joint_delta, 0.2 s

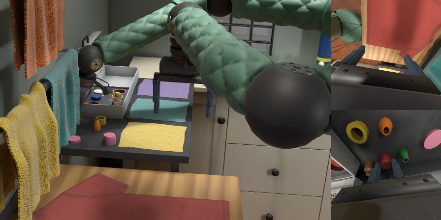R joints 92 35 -112 74 87 -59 42, 993 -264 31, 26 0 -97, 0 100 0, 31. L joints 99 50 -93 125 97 -90 -15, 620 161 252, 0 0 -100, 100 0 0, 110. Torso joints 680. Base. Camera 562 1331 708, 8 -93 -37, -99 -10 4

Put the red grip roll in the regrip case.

R523503491510515491499497 L502500502500503498500500 T496
